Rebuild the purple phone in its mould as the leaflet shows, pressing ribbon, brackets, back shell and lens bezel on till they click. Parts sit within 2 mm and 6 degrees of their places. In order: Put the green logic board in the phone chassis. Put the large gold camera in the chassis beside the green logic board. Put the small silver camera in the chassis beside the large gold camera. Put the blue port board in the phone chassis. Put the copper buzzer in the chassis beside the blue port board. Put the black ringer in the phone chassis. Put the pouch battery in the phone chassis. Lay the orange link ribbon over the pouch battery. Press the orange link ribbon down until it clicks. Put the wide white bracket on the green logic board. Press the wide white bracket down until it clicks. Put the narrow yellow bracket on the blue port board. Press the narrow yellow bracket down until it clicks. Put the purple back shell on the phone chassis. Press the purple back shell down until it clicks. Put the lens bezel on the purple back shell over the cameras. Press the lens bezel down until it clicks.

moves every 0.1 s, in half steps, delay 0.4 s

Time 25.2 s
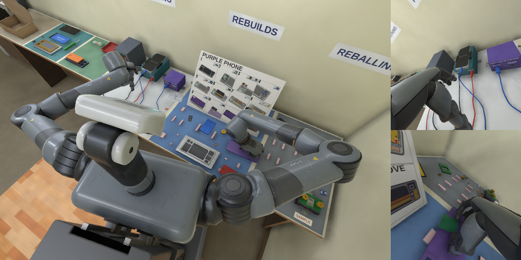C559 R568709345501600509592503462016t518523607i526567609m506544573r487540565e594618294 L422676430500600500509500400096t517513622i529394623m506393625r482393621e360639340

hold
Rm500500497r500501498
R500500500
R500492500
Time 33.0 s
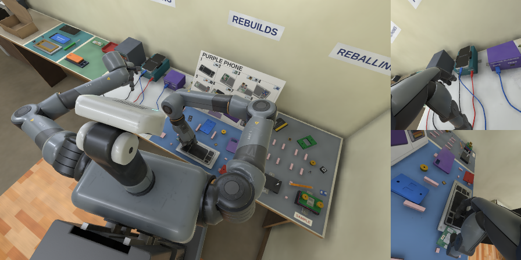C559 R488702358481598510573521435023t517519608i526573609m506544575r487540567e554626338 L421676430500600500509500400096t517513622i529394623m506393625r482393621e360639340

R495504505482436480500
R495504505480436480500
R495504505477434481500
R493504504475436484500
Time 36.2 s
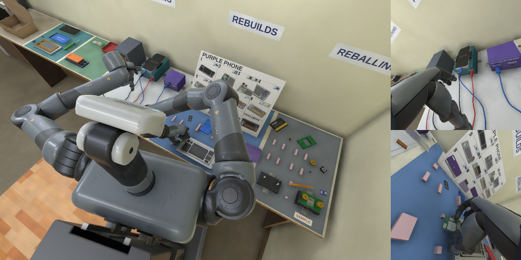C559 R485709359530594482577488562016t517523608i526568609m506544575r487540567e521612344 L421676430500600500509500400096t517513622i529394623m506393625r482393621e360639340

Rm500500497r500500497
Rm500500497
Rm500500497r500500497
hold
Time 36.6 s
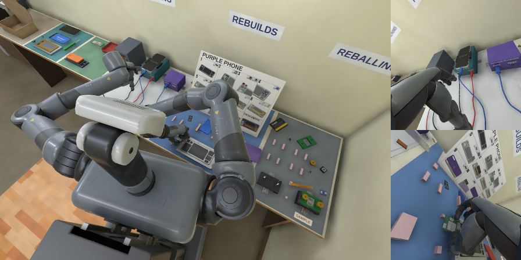C559 R485709359530594482577488562016t518523608i526567609m506544572r487540564e521613344 L421676430500600500509500400096t517513622i529394623m506393625r482393621e360639340

Rm500500497r500501498
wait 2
R502490499m500500499r500501499
R502478499500502500500
R501478496504510501500
R502484491509520502500
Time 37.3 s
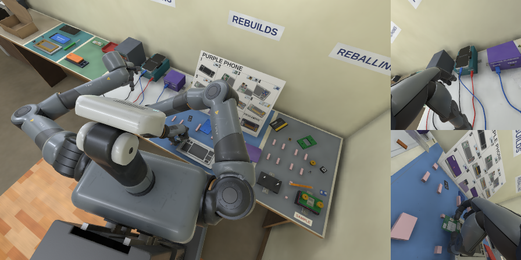C559 R485709359530594482577488562016t517523608i526568609m506544566r487541559e521612344 L421676430500600500509500400096t517513622i529394623m506393625r482393621e360639340

R503488489513530503500
R504490484517542502500
R508492481519552503500
R507496480520558505500
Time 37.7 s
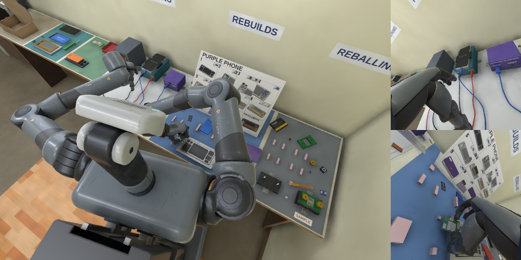C559 R486705359529594482579487560016t517524608i526568609m506544566r487542558e522611343 L422676430500600500509500400096t517513622i529394623m506393625r482393621e360639340

R507498480518560506500
R508498477518562506500
R508500477517562508500
R507502478515562509500e526494497
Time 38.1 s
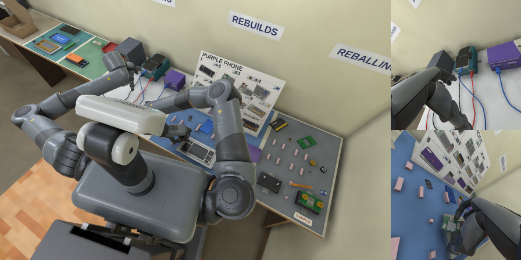C559 R486703356522597486593483532016t517524608i526568609m506544566r487542558e524612344 L421676430500600500509500400096t517513622i529394623m506393625r482393621e360639340

R508504477513562509500e530490496
R507504480511560510500e542502495
R506508482507550511500
R505510486504538507500
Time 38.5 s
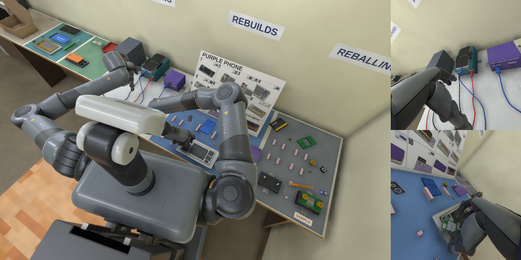C559 R487703351511599492598488484016t517524608i526568609m506544566r487542558e530616344 L421676430500600500509500400096t517513622i529394623m506393625r482393621e360639340

R502508491501522504500
R501506498501510502500
R499504498501504502500
hold
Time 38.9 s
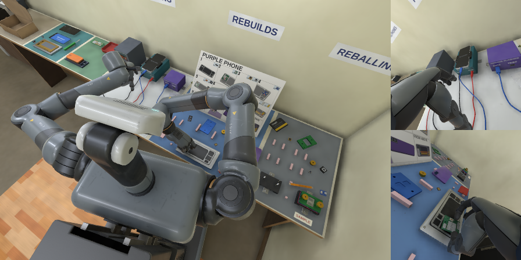C559 R489704347502600497582497443016t517524608i526568609m506544566r487542558e538616343 L421676430500600500509500400096t517513622i529394623m506393625r482393621e360639340

hold
hold
hold
R501506502
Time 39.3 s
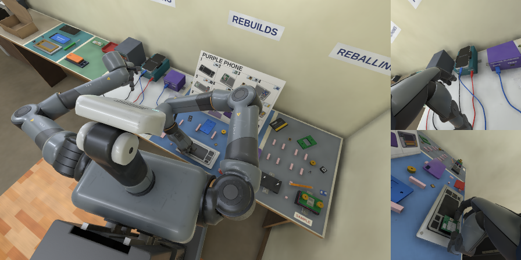C559 R489706346499600498576499434016t517524608i526568609m506544566r487542558e541617342 L421676430500600500509500400096t517513622i529394623m506393625r482393621e360639340

R501512502
R500514500
R500512500
R500508500
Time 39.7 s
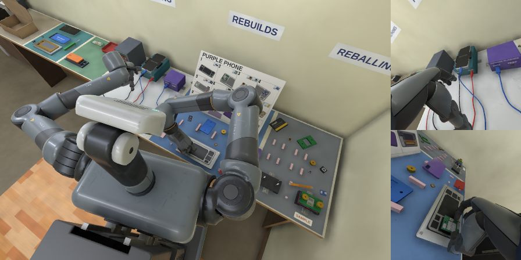C559 R489706346499600498576500434016t517524608i526568609m506544566r487542558e541617342 L421676430500600500509500400096t517513622i529394623m506393625r482393621e360639340

R500504500
hold
R500504500
hold
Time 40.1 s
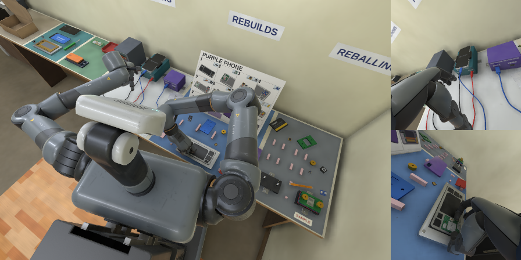C559 R489708346499600498576500434016t517524608i526568609m506544566r487542558e540619342 L421676430500600500509500400096t517513622i529394623m506393625r482393621e360639340

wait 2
R500502500t500501500i500497499
R500498500t500501500i500499500
Rt500499500i500501500
Rt500498500i500502500
Rt500497500i500503500
Rt500498500m500500504r500499503
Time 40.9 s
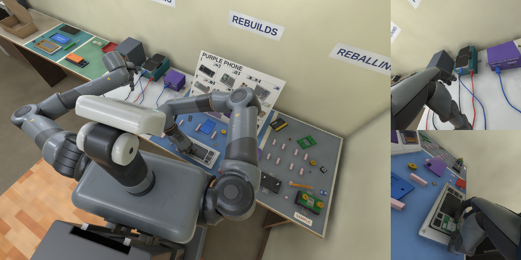C559 R489708346499600498576500434016t517524608i526568609m506544566r487542558e540619342 L422676430500600500509500400096t517513622i529394623m506393625r482393621e360639340

Rm500500506r500499505
Rm500500506r500499506
Rm500500505r500499505
Rm500500504
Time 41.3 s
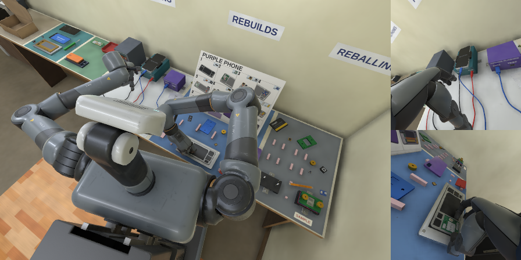C559 R489708346499600498576500435019t517522608i526570609m506544566r487542558e540619342 L421676430500600500509500400096t517513622i529394623m506393625r482393621e360639340

R500498500t500503500i500497500r500500502
R500488500t500505500i499495500
R503478497500504500500i499495500r500500501
R517472485500518500500i499495500
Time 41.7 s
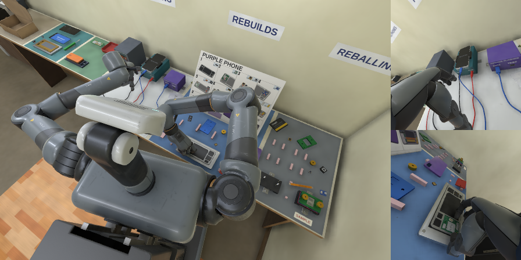C559 R489708346499600498576500435020t517521608i526571609m506544573r487540565e540619342 L421676430500600500509500400096t517513622i529394623m506393625r482393621e360639340

R535470474500536500500t500502500
R562474476499554498500t500502500
R585480486499568498500t500502500
R598486495499574498500t500500499i500498499
